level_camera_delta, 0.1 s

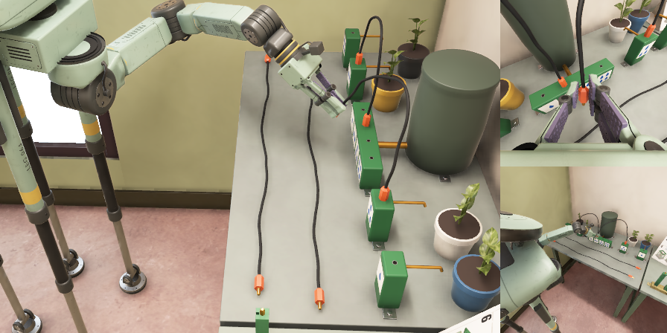R 190 764 1054, 70 60 -39, -53 8 -84, 16. Base. Camera 905, -1 67 74, 100 1 0

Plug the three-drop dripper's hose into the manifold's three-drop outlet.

R523498485488494484484
